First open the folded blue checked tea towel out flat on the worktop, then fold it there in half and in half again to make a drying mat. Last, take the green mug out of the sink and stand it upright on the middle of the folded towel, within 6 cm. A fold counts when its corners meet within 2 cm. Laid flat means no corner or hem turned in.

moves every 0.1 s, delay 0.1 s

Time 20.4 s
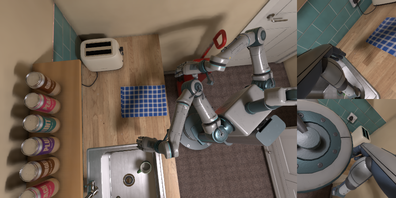C577 R557726338500600500402501519093t515490622i521603619m504605623r487605619l472601598e648702385 L503748248500600500598500482093t515510622i521397619m504395623r487394619l472398598e561713316

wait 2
L499502499499501500500
L497504497497503500500e500497499
L495506495496504501500e500495498
L493507494494505501500e500494497
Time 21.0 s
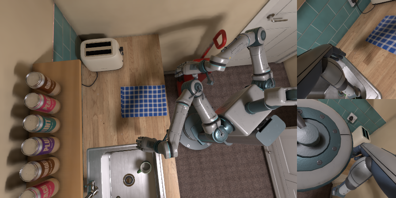C577 R557726338500600499402501519093t515490622i521603619m504605623r487605619l472601598e648702385 L502749247500600497598500479093t515510622i521397619m504395623r487394619l472398598e561713316

L491510493492507501500e500493496
L488512492491509502500e500491496
L485514492489510502500e500489494
L483515492488511503500e501488494
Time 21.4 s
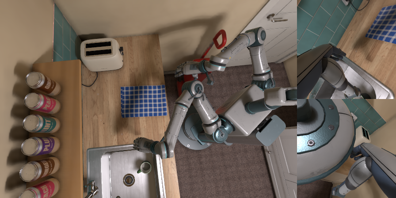C577 R557726338500600499402501519093t515490622i521603619m504605623r487605619l472601598e648702385 L498753244497599488595499470093t515510622i521397619m504395623r487394619l472398598e561709314

L481515493487512504500e501487493
L478516494486512504500e501486492
L475516497484513505500e502485491
L474516500484513505500e503484491
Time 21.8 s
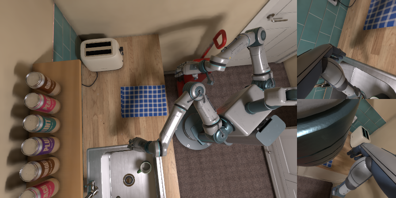C577 R557726338500600499402500519093t515490622i521603619m504605623r487605619l472601598e648702385 L488761240487594468587495452093t515510622i521397619m504395623r487394619l472398598e561703310

L472514504483513506500e504483490
L470512508483513507500e504482489
L471509512483512507500e505482488
L471508517482511507500e506482486
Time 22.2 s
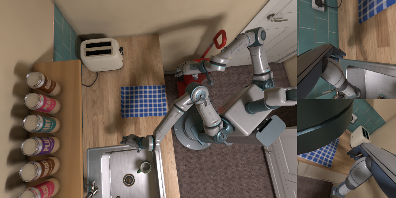C577 R557726338500600499402501519093t515490622i521603619m504605623r487605619l472601598e648702385 L475766242471581449577488438093t515510622i521397619m504395623r487394619l472398598e562696306

L473506522483509506500e506483486
L474504528484509505500e504482484
L477504534485508503500e503483483
L481506542486507501500e501486482
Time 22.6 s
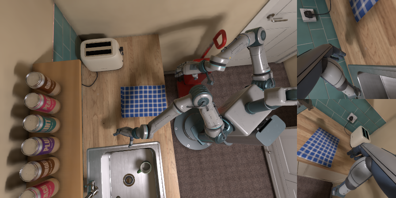C577 R557726338500600499402501519093t515490622i521603619m504605623r487605619l472601598e648702385 L463768252457564436569478431093t515510622i521397619m504395623r487394619l472398598e564689299

L485508549488507499500e497489480
L490511557492506496500e492492479
L495514564495506493500e487495477
L501514567499507490500e484499477
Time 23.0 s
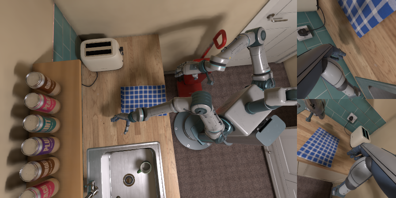C577 R557726338500600500402501519093t515490622i521603619m504605623r487605619l472601598e648702385 L457772271453555431563466430093t515510622i521397619m504395623r487394619l472398598e562684291

L507511568503507488500e481502476
L512509566507506485500e479505475
L514504562510506484500
L514501556513506484500
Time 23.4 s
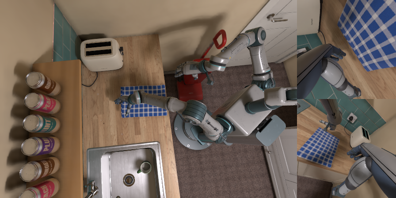C577 R557726338500600500402500519093t515490622i521603619m504605623r487605619l472601598e648702385 L461777304459568439546458422093t515510622i521397619m504395623r487394619l472398598e554684281

L513498550516505483500
L510496542518504483500
L506493532518503485500
L502490524518502486500
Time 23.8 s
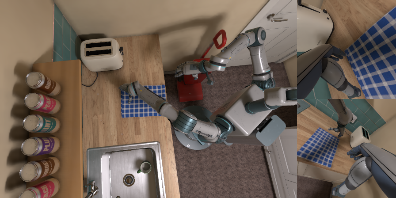C577 R557726338500600499402500519093t515490622i521603619m504605623r487605619l472601598e649702385 L468776326474588460531468410093t515510622i521397619m504395623r487394619l472398598e544691270

L499489516518500487500
L496489509517499489500
L494488504515499491500
L493489501512499493500e490518483
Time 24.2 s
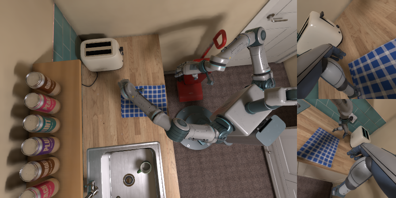C577 R557726338500600499402500519093t515490622i521603619m504605623r487605619l472601598e649702385 L468771334491598484526487404093t515510622i521397619m504395623r487394619l472398598e537699261

L493490499510499495500e492515486
L494492498509499496500
L496494499506500497500
L498497499503500498500
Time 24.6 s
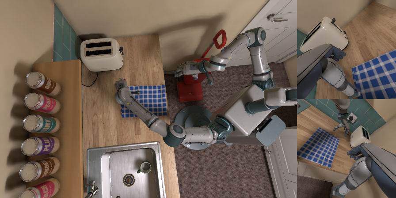C577 R557726338500600499402501519093t515490622i521603619m504605623r487605619l472601598e648702385 L465767334499600498526498404093t515510622i521397619m504395623r487394619l472398598e534705255

hold
hold
L500506501t500495500i500504501m500505500r500505500l500503502
L499512502t500488500i500511503m500512500r500512500l500508504
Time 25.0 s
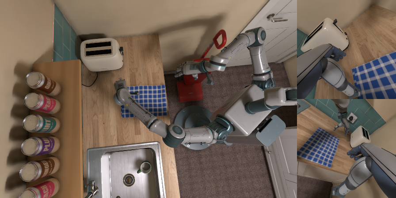C577 R557726338500600499402501519093t515490622i521603619m504605623r487605619l472601598e648702385 L465767334500600500526500404093t515510622i521397619m504395623r487394619l472398598e533706255

L499514502t500488500i500510503m500512500r500512500l500509504
L499514502t500489500m500512500r500511500l501508504
L500514502t500488500i500510502m500512500r500511500l501506503
L500514503500500501500t500489500i500511501m500512500r500511500l500505502
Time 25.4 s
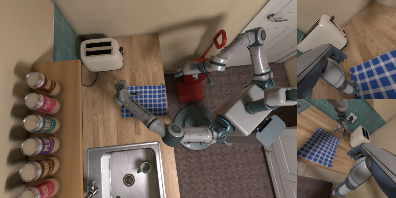C577 R557726338500600500402501519093t515490622i521603619m504605623r487605619l472601598e648702385 L465773335501600500526499404074t515497622i521407622m504409623r488408620l472408603e532708256

L500513503t500491500i500512501m500512500r500511500l500509503
L500514502t500494500i500510500m500512500r500511500l500510503
L499514502t500496500i500510500m500511500r500512500l500509502
L499513503t500495500i500509500m500505500r500505500l500511502
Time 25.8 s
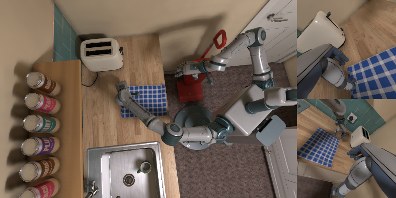C577 R557726338500600500402501519093t515490622i521603619m504605623r487605619l472601598e648702385 L465779336500600500526500404048t515486622i521421623m504424623r488422620l472418606e531710257

L500513503t500494500m500504500r500505500l500504501
L500513502t500492500i500504500l500506501
L500512501t500501500i500504500
L499509500t501490497i500508499m500504499
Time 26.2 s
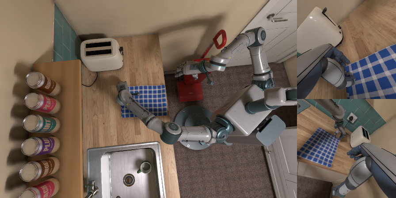C577 R557726338500600500402501519093t515490622i521603619m504605623r487605619l472601598e648702385 L465785337500600500526500404035t515479622i521429623m504430623r488429620l472426608e530712258

L500509500t500497499i500502499m500501499
L500508500t501486497i500505499m500503499
L500508500t499500501i500496500m500498500
L500509500m500498501
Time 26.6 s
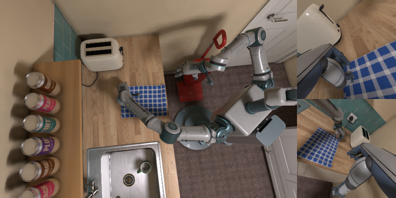C577 R557726338500600500402501519093t515490622i521603619m504605623r487605619l472601598e648702385 L464788337500600500526500404023t516471620i521434622m504432622r488429620l472428608e530714259

L500509500
L500508500
L500506500
L500506500
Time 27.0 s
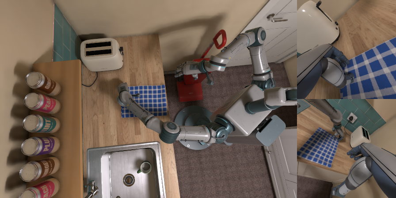C577 R557726338500600500402501519093t515490622i521603619m504605623r487605619l472601598e648702385 L464792337500600500526500404029t515474622i521430623m504430623r488429620l472428608e529716259

hold
hold
hold
Lt500495500i500502500m500505500r500506500l500502500
hold
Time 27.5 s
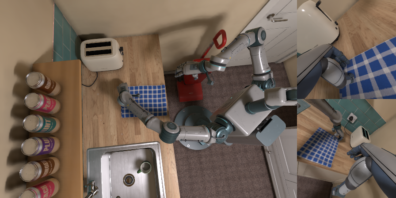C577 R557726338500600500402500519093t515490622i521603619m504605623r487605619l472601598e648702385 L464792337499600500526500404029t515475622i521431623m504430623r488429620l472428608e529716259

Lr500506500
Lt500496500i500502500m500505500r500506500l500503500
Lt500496500m500505500r500506500
Lt500496500i500502500r500506500
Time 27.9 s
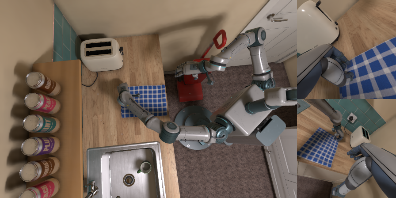C577 R557726338500600499402500519093t515490622i521603619m504605623r487605619l472601598e648702385 L464792337499600500526501404020t515469622i521433623m504436623r488437620l472431608e529716259

Lt500496500i500502500m500505500r500506500l500503500
Lt500496500m500505500r500506500l500507500
Lt500496500i500502500r500506499l500508500
Lt500496500i500497500m500505500r500507499l500508499
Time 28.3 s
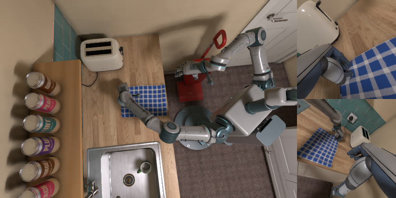C577 R557726338500600500402500519093t515490622i521603619m504605623r487605619l472601598e648702385 L464792337499600500526500404012t515465622i521436622m504441623r488445620l472436608e529716259

Lt500495500m500505500r500506500l500508499
Lt500495499m500505500r500505500
Lt500494500i500497501m500505500l500502500
Lt500494500i500497501m500505500l501502500
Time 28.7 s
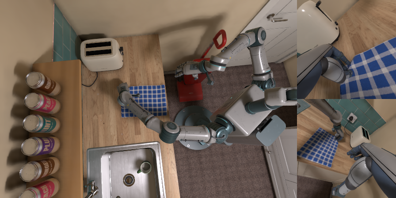C577 R557726338500600500402500519093t515490622i521603619m504605623r487605619l472601598e648702385 L464792337499600500526500404007t515461622i521433623m504446623r487451620l472445607e529716259

Lm500505500l500505499
Lt500493499m500500499
Lt500492499m500500499
Lt502486493i500511498m501506497r500495500l501497501
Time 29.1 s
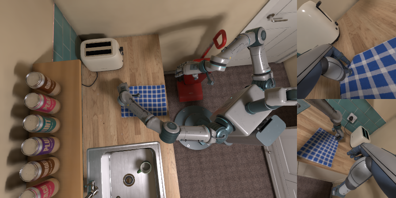C577 R557726338500600500402500519093t515490622i521603619m504605623r487605619l472601598e648702385 L464792337499600500526500404005t515459623i521430623m504446624r487452619l472450606e529716259

Lt503476487i499518496m501511496
Lt505468479i499522494m501514494r500496500
Lt503472482i499515495
hold
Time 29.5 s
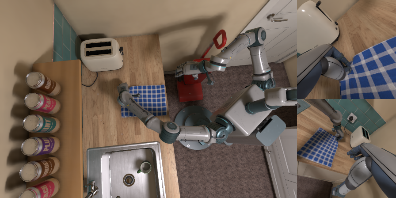C577 R557726338500600500402500519093t515490622i521603619m504605623r487605619l472601598e648702385 L464792337499600500526500404000t517452620i521439622m503449623r487448619l473446607e529716259

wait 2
L499502499
L500500499
L501496499
L502491499
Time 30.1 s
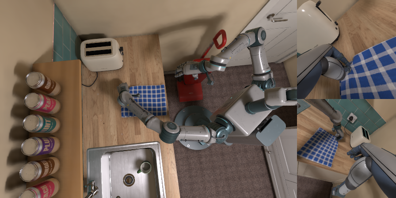C577 R557726338500600500402500519093t515490622i521603619m504605623r487605619l472601598e648702385 L464792337499600500526500404000t517452620i520439622m502450623r487448619l473446607e529716259

L504481499501499500500
L507472498503498501500
L512465497506497502500
L515462495508495503500
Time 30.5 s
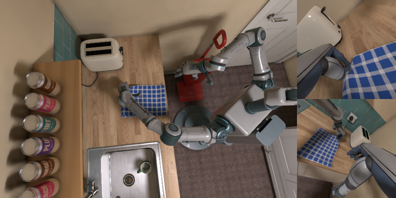C577 R557726338501600499402501519093t515490622i521603619m504605623r487605619l472601598e648702385 L466784336499600502528502404000t517451620i520439622m503451622r487448619l473446607e531711255

L516460495509494503500
L516463496509495502500
L510478498506497501500
L503493499
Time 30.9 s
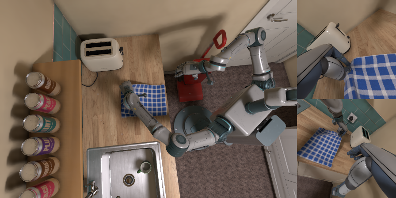C577 R557726338500600499402501519093t515490622i521603619m504605623r487605619l472601598e648702385 L473768335494599515535516408000t517451620i520439622m503451622r487448619l473446607e537702243

hold
hold
hold
hold
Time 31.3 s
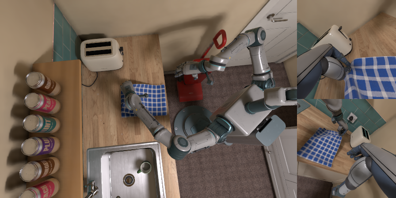C577 R557726338500600499402501519093t515490622i521603619m504605623r487605619l472601598e648702385 L473766335494598516536518408000t517451620i520439622m503451622r487448619l473446607e538701241

hold
hold
hold
Le498505497
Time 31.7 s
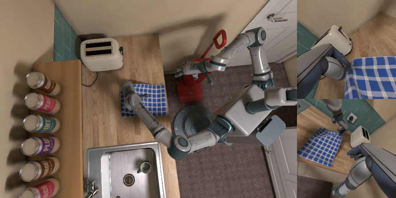C577 R557726338500600500402501519093t515490622i521603619m504605623r487605619l472601598e648702385 L473766334494598516536517408000t517451620i520439622m503451622r487448619l473446607e538701241

Le496511493
Le495515490
Le494518490
Le494519490
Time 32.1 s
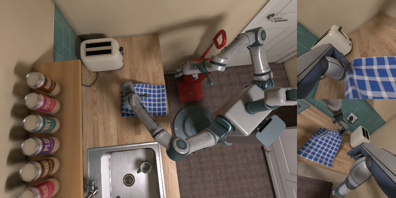C577 R557726338500600499402501519093t515490622i521603619m504605623r487605619l472601598e648702385 L473766335494598516536518408000t517451620i520439622m503451622r487448619l473446607e537705239

Le494519492
Le495519493
Le495520493
L500501500e496519494
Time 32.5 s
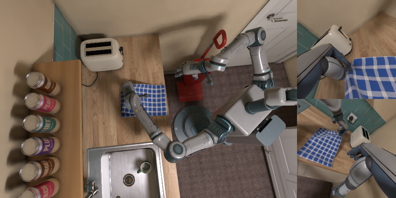C577 R557726338500600500402501519093t515490622i521603619m504605623r487605619l472601598e648702385 L473766335494598516536517408000t517451620i520439622m503451622r487448619l473446607e534713235

Le496517496
Le497517496
Le497516497
Le497515499
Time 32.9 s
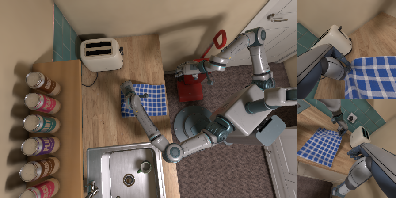C577 R557726338500600500402501519093t515490622i521603619m504605623r487605619l472601598e648702385 L473766335493598516535518408000t517451620i520439622m503451622r487448619l473446607e532721233

L502492500501499501500e500512495
L508472500505496504500e504506488
L513455501508494507500e508502482
L516448502509494509500
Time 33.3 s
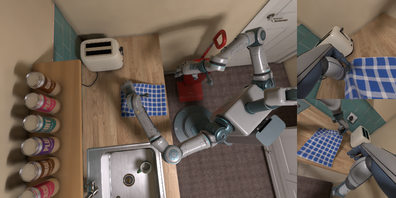C577 R557726338501600499402501519093t515490622i521603619m504605623r487605619l472601598e648702385 L474761335491598519537521410000t517451620i520439622m503451622r487448619l473446607e533726230

L516450503508494509500
L515450505509494508500t503475484m502508496
L514451506509494508500
L514451507509494508500
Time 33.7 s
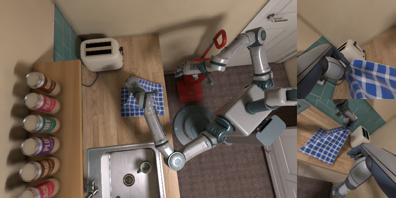C577 R557726338500600499402501519093t515490622i521603619m504605623r487605619l472601598e648702385 L481738336476592530542538418000t517451620i520438622m503451622r487448619l473446607e535726224

L515450508509494509500
L515452509508494509500
L515451509509493509500
L514451510509493509500
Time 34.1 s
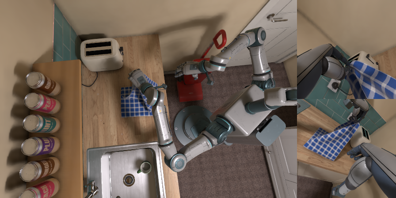C577 R557726338500600500402501519093t515490622i521603619m504605623r487605619l472601598e648702385 L486717340461583539543554428000t517451620i520438622m503452622r487448619l473446607e536722224

L513451510509494508500e499485510
L514451510509494509500
L513453511509493509500
L513452511510493509500
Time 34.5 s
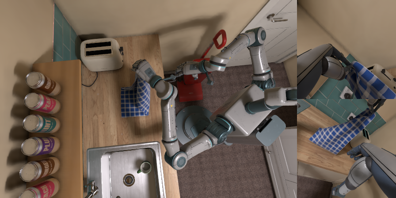C577 R557726338500600500402501519093t515490622i521603619m504605623r487605619l472601598e648702385 L491697344449573545542567439000t518451620i520438622m503452622r487448619l473446607e536715229

L513452511510493509500
L513451510509493510500
L512451510509493510500
L511451510510493510500
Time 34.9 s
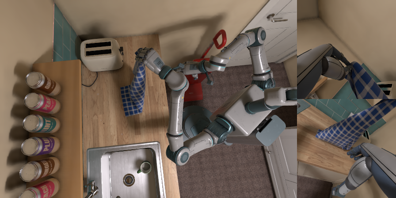C577 R557726338501600500402501519093t515490622i521603619m504605623r487605619l472601598e648702385 L497673349433557548537582455000t518451620i520438622m503452622r487448619l473446607e538705235

L510451509510493510500e506481522
L510452509510493510500e506482523
L509451508510493510500e508481523
L508451506510493510500e510481523
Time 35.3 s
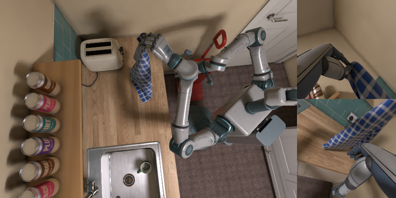C577 R557726338501600500402501519093t515490622i521603619m504605623r487605619l472601598e648702385 L501651353421539548528592472000t518451620i520438622m503453622r487448619l473446607e541696245

L508450504511492510500e511482524
L507449503510493510500e512483525
L505449502508494509500t502475484
L503450499505496505500
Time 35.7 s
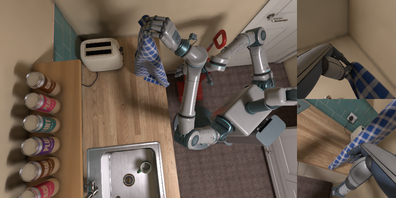C577 R557726338500600500402501519093t515490622i521603619m504605623r487605619l472601598e648702385 L504628355412520543517598489000t518451620i520438622m503453622r487448619l473446607e546688255

L502456497503499503500
L502476498
hold
hold
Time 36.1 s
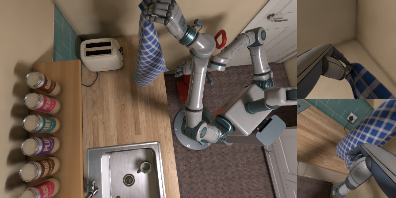C577 R557726338500600500402500519093t515490622i521603619m504605623r487605619l472601598e648702385 L506611355410514541513599494000t518451620i520438622m503453622r487448619l473446607e552682262

hold
L500500500
hold
hold
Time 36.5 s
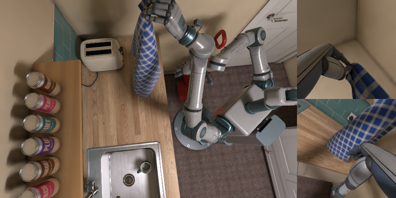C577 R557726338501600499402501519093t515490622i521603619m504605623r487605619l472601598e648702385 L505611355410514541512599494000t518451620i520438622m503453622r487448619l473446607e552682262

hold
hold
hold
hold
